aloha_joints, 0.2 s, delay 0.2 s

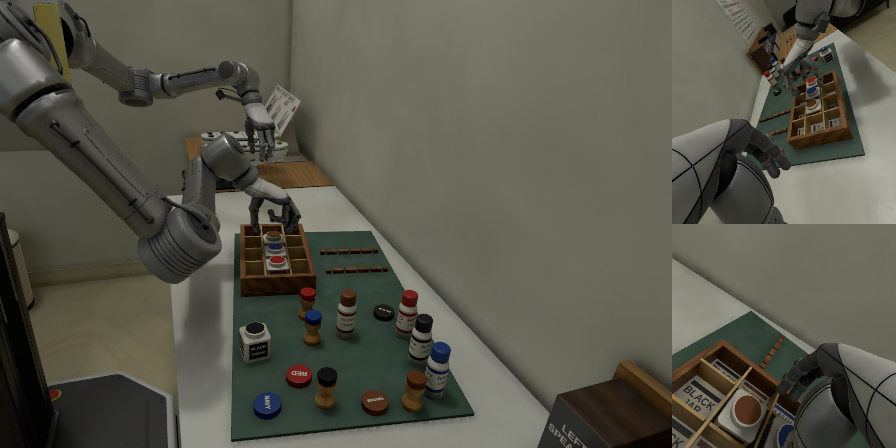R joints 36 25 -69 112 3 -93 86, 547 -22 117, 3 2 -100, 99 -11 3, 60, tips 12 13 134, 26 88 135, 7 90 135, -11 44 70. L joints 24 56 -20 110 84 -75 -34, 573 311 211, 0 0 -100, -34 94 0, 60, tips 12 -13 134, 26 -89 136, 7 -89 135, -11 -44 71. Torso joints 818. Base. Camera 310 -1050 636, 33 84 -43, 94 -34 7
[0.423, 0.976, -0.344, 1.928, 1.465, -1.305, -0.586, 0.58, 0.012, -0.013, 0.134, 0.026, -0.089, 0.136, 0.007, -0.089, 0.135, -0.011, -0.044, 0.071, 0.621, 0.434, -1.205, 1.948, 0.049, -1.620, 1.506, 0.58, 0.012, 0.013, 0.134, 0.026, 0.088, 0.135, 0.007, 0.090, 0.135, -0.011, 0.044, 0.070, 0.818, 0.000, 0.000, 0.000]

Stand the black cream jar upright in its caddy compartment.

[0.423, 0.977, -0.343, 1.927, 1.466, -1.305, -0.587, 0.58, 0.013, -0.013, 0.134, 0.026, -0.089, 0.135, 0.007, -0.089, 0.135, -0.011, -0.044, 0.072, 0.531, 0.747, -1.186, 2.175, 0.100, -1.419, 1.368, 0.57, 0.012, 0.013, 0.134, 0.026, 0.089, 0.135, 0.007, 0.089, 0.135, -0.011, 0.043, 0.071, 0.818, 0.000, 0.000, 0.000]
